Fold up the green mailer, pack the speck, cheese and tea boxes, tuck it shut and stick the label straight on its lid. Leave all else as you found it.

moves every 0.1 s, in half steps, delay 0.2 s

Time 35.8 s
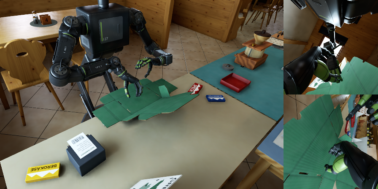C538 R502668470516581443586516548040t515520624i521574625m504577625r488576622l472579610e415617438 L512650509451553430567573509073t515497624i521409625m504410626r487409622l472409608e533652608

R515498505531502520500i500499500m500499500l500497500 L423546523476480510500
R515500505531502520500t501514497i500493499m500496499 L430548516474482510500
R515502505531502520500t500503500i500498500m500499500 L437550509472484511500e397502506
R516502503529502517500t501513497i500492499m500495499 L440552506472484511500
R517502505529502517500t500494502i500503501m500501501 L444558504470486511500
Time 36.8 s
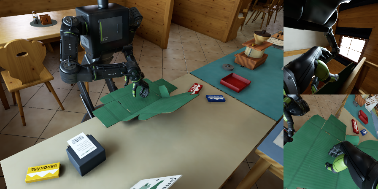C538 R509670474485599492581517556030t515525624i521569626m504570626r488570622l472573609e429612437 L481674515471509405552585492073t515497624i521409625m504410626r487409622l472409608e481656616

R500528502
hold
R492518499i500504501m500505502
Ri500505501m500506502r500501500e500500500
Rm500507502 L500498498500498500500
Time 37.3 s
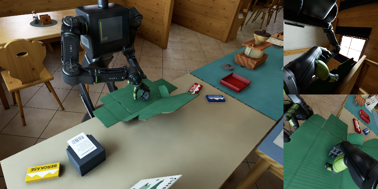C538 R511675475484599497581515557027t515524624i521567624m504566624r488570622l472573609e430615439 L487676510471508405552585492073t515497624i521409625m504410626r487409622l472409608e485660610

Ri500506502m500508503
Ri500507502m500508503 L500496500
R492524499m500509503r500501500 L503462496511498506500
R494532499i500507502m500509503 L508418489525492510500e499476555
R492532497i500508502m500510503 L521402473530488513500e529478556
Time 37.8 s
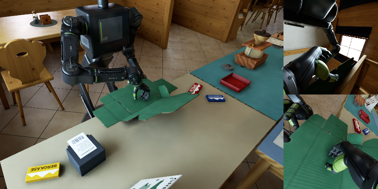C538 R511675475484599497581515557028t515524624i521567624m504567624r488570622l472573609e430615439 L487676510472508404552585492073t515497624i521409625m504410626r487409622l472409608e485659610

R492532497i500510503m500512504 L536408456528490515500e548494525
Ri500511503 L553432438516490513500t496495501e546514482
Ri500512503m500513504 L566460424501486508500t494493501e534528445
Ri500514503m500514505 L568500423489486502500t492493501e523532429
Rm500515505 L565534428484486501500t491492500e519528424
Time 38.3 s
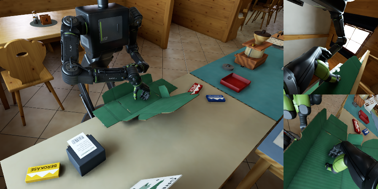C538 R511675475485599498581514557027t515524624i521565624m504566624r488570621l472573609e430615439 L495655499478527406541590516077t521501624i521409625m504410626r487409622l472409608e492657617

Ri500515503 L545536453488490500500t490495500
Ri500516503m500516505 L520518479
Ri500517503 Lt494504499
Ri500518503m499517505 Lt494507499
Lt494509499
